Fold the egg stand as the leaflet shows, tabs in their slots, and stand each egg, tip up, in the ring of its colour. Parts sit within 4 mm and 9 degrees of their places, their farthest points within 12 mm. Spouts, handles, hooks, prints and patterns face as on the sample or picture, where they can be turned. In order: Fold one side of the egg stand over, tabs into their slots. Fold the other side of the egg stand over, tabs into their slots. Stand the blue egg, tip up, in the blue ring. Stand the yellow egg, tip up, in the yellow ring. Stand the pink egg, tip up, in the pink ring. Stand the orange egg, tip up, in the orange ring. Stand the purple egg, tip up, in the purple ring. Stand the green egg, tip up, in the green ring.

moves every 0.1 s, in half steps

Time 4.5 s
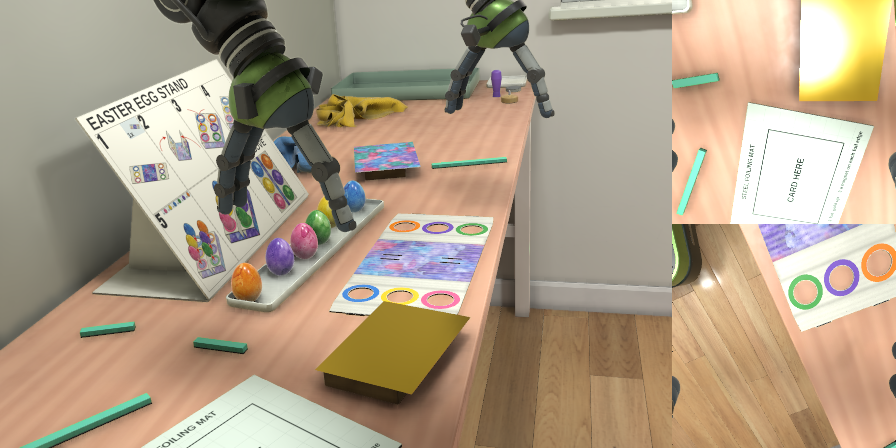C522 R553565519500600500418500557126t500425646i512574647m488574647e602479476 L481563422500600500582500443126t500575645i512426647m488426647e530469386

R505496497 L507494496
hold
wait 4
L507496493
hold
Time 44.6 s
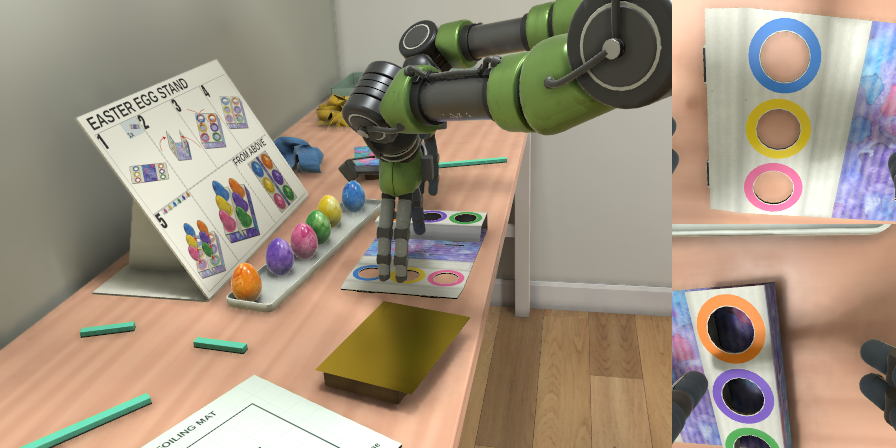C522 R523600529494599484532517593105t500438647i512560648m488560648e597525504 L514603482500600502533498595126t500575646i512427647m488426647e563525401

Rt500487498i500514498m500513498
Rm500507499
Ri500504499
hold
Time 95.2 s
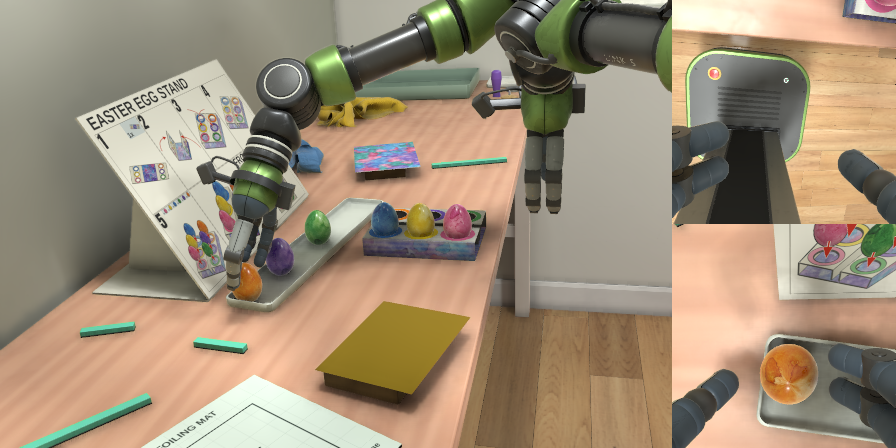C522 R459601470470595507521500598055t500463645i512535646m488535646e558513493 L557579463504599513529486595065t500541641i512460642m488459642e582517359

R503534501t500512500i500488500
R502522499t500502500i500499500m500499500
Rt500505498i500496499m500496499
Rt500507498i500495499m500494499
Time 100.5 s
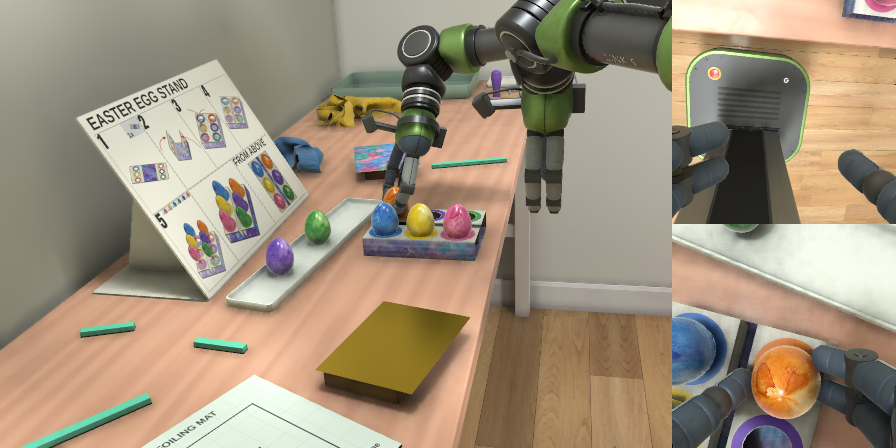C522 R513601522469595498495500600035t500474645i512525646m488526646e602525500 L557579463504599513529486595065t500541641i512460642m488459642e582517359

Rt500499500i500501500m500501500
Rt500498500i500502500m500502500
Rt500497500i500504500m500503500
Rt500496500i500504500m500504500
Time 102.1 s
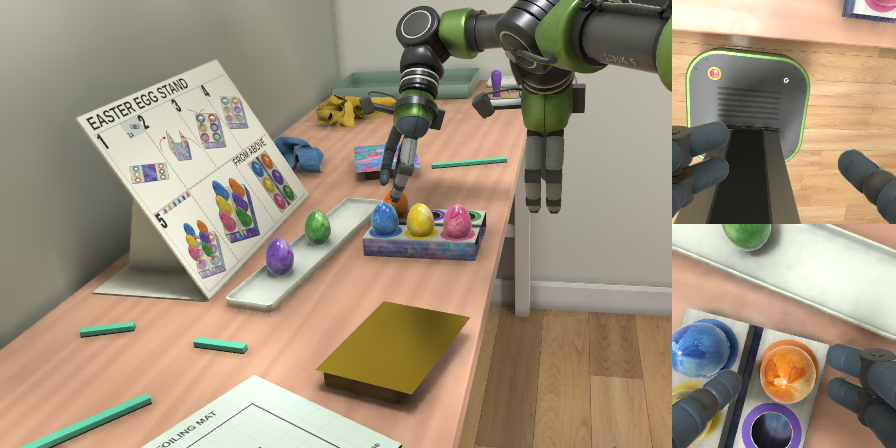C522 R513592522469595498495500600054t500464645i512535646m488534647e603525499 L557579463504599513529486595065t500541641i512460642m488459642e582517359

R461434468
R431454447
R409474430
R401488425
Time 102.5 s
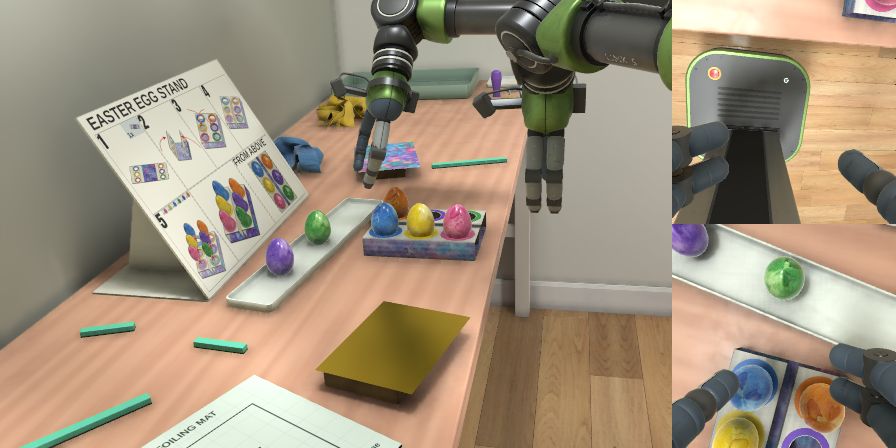C522 R501585513469595499495500600055t500463645i512536646m488536646e599525501 L557579463504599513529486595065t500541641i512460642m488459642e582517359

R401500425
R401510425
R403518426
R405528425
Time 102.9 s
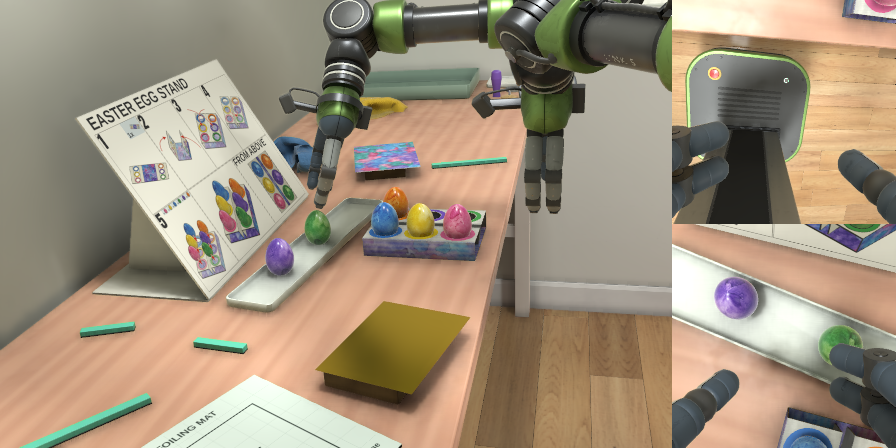C522 R483587500470595499495500600056t500463645i512536646m488536646e585523503 L557579463504599513529486595065t500541641i512460642m488459642e582517359

R408536428
R414540433
R441530454
hold
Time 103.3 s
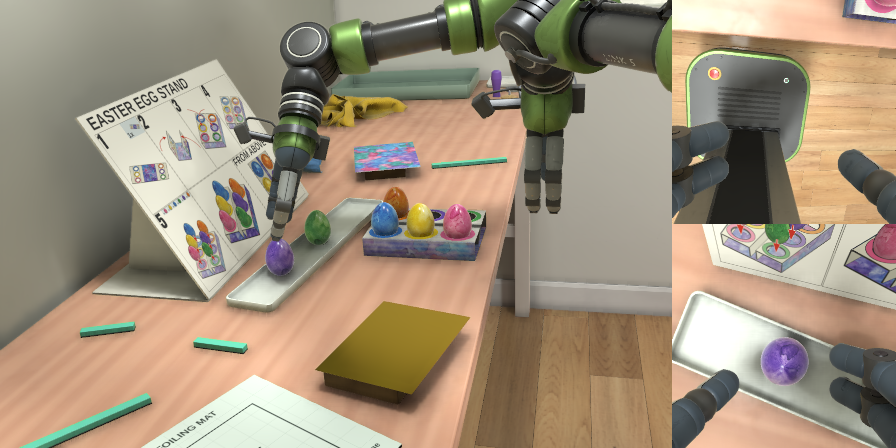C522 R469593490470595498495500600056t500463645i512536646m488536646e570519502 L557579463504599513529486595065t500541641i512460642m488459642e582517359

hold
R502498499
hold
hold
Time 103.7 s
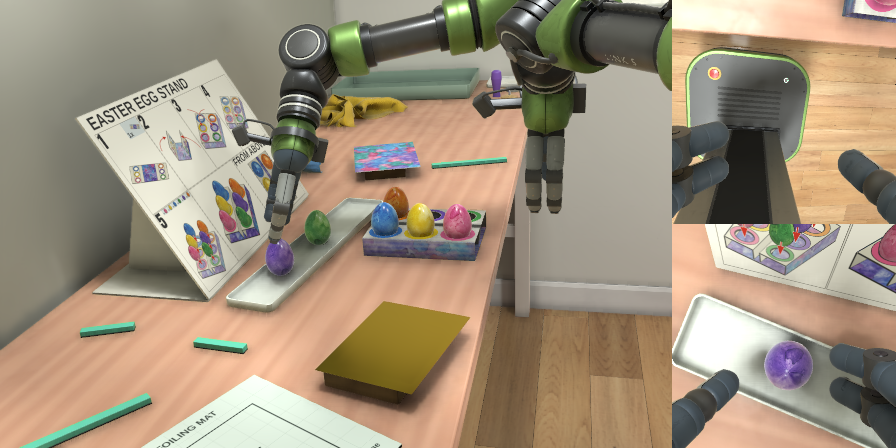C522 R469593489469595498495500600056t500463645i512536646m488536646e569519502 L558579463504599513529486595065t500541641i512460642m488459642e582517359

R501522502
R501544502
R501554502
R501548502t500504500i500496500m500496500
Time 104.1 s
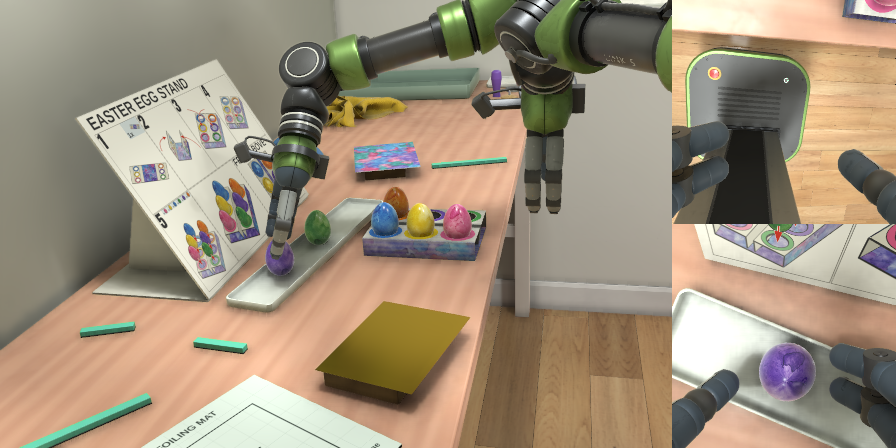C522 R469600490469595498495500600055t500463645i512536646m488536646e567518502 L557579463504599513529486595065t500541641i512460642m488459642e582517359

R503538501t500511500i500488500m500488500
R504532501502500499500t500512500
R504520499t500501500i500499500m500499500
Rt500504499i500497499m500497499
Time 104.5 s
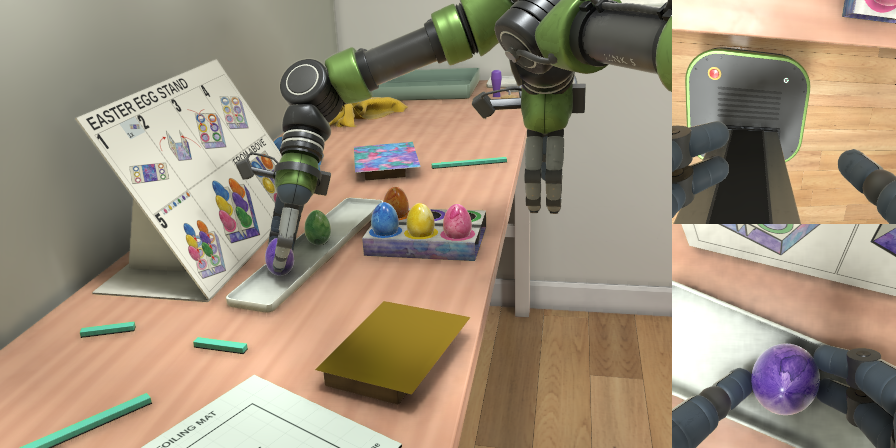C522 R469605490469595499495500600039t500472645i512528646m488528647e564516502 L557579463504599513529486595065t500541641i512460642m488459642e582517359

Rt500507498i500495499m500494498
Rt500510498i500493499
Rm500494499
Ri500495499m500494499
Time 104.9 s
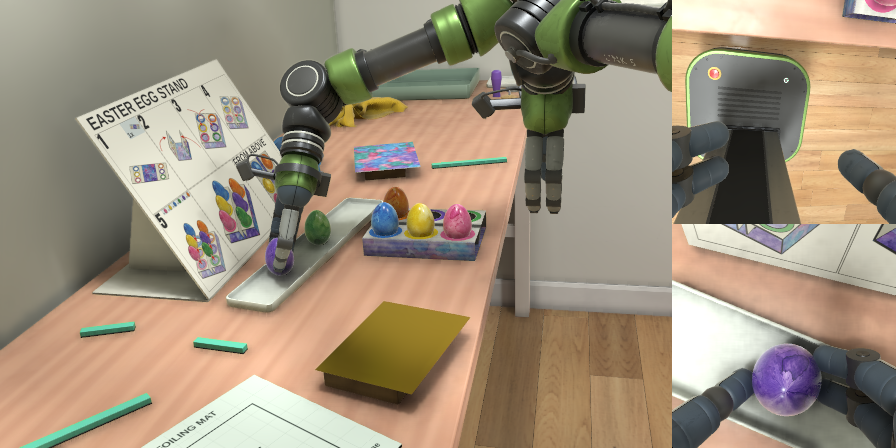C522 R469606490469595499495500600034t500475644i512526646m488526646e564516502 L557579463504599513529486595065t500541641i512460642m488459642e582517359

Ri500494499m500493499
R503494501
R500468500
R503436501
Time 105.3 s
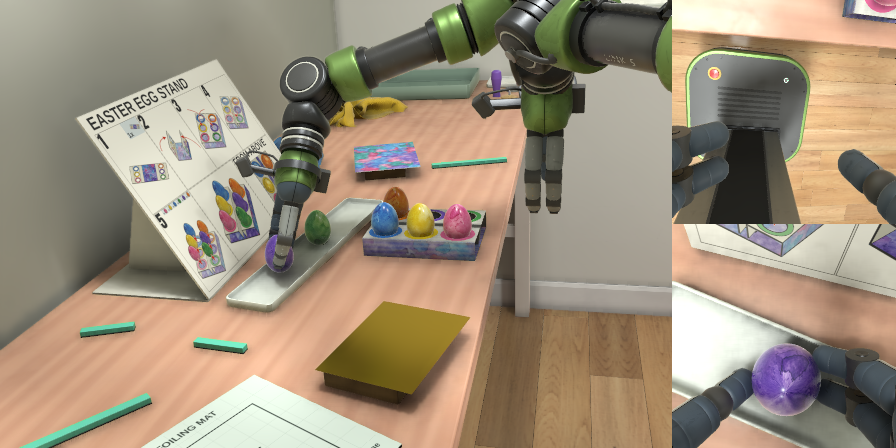C522 R469603490469595499495500600034t500474645i512526646m488526646e564517502 L557579463504599513529486595065t500541641i512460642m488459642e582517359

R505414503
R517408507
R542420520
R572436534
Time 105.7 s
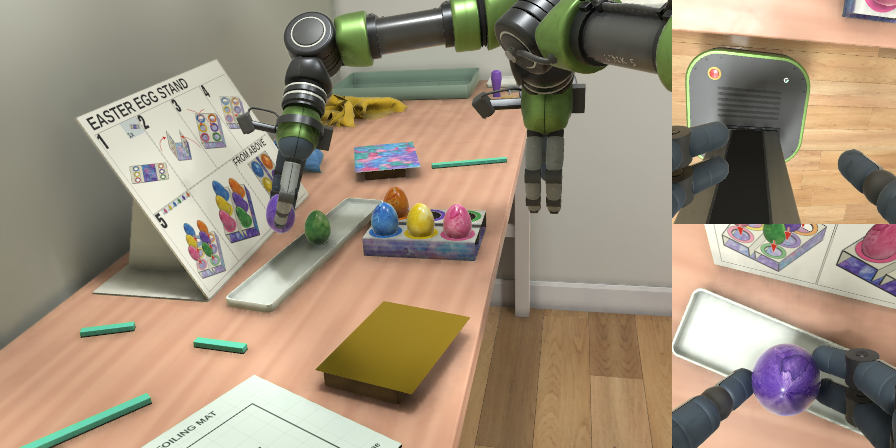C522 R473588492469595499495500600034t500474645i512525646m488526646e572520502 L557579463504599513529486595065t500541641i512460642m488459642e582517359

R596454545
R607466552
R612478555
R612486555
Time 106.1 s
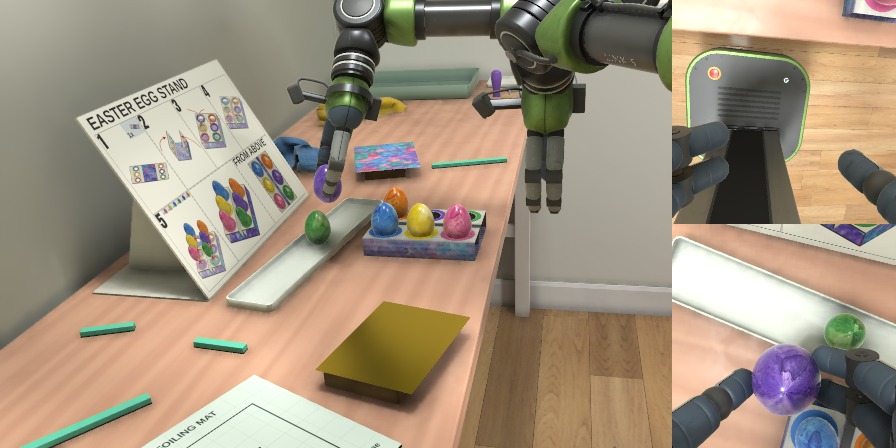C522 R491582501469595499495500600034t500474645i512525646m488526646e590524502 L557579463504599513529486595065t500541641i512460642m488459642e582517359

R612494555
R612500555
R612506555
R611514553
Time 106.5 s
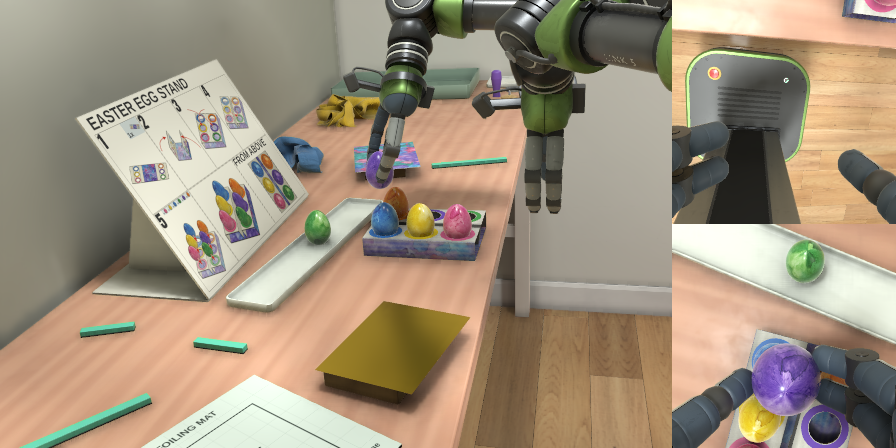C522 R510582510469595499495500600034t500474645i512525646m488526646e605525498 L557579463504599513529486595065t500541641i512460642m488459642e582517359

R611520553
R604524549
R572518534
R536510516
